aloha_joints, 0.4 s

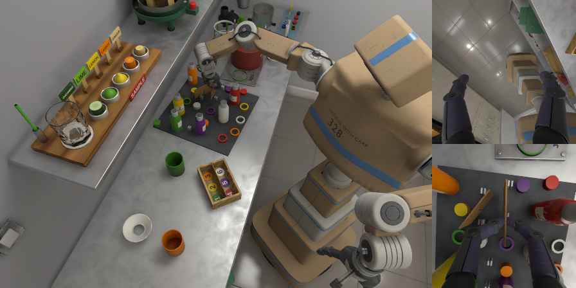R joints 92 80 -124 61 -74 0 -52, 169 -720 108, -28 -19 -94, -57 82 0, 0, tips 0 -5 145, 0 8 146. L joints 139 8 -145 61 -82 62 -148, 454 279 442, 0 0 -100, 0 -100 0, 126, tips 0 75 146, 0 -74 147. Torso joints 602. Base. Camera 795 236 1260, -31 -47 -83, -82 57 -1
[2.423, 0.132, -2.536, 1.061, -1.432, 1.089, -2.575, 1.00, 0.000, 0.075, 0.146, 0.000, -0.074, 0.147, 1.607, 1.391, -2.162, 1.057, -1.290, 0.002, -0.903, 0.00, 0.000, -0.005, 0.145, 0.000, 0.008, 0.146, 0.602, 0.000, 0.000, 0.000]

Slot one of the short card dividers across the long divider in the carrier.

[2.423, 0.131, -2.535, 1.060, -1.432, 1.089, -2.575, 1.00, 0.000, 0.075, 0.146, 0.000, -0.074, 0.147, 1.757, 1.392, -2.077, 1.360, -1.469, -0.173, -0.916, 0.00, 0.000, 0.016, 0.132, 0.000, -0.024, 0.125, 0.602, 0.000, 0.000, 0.000]
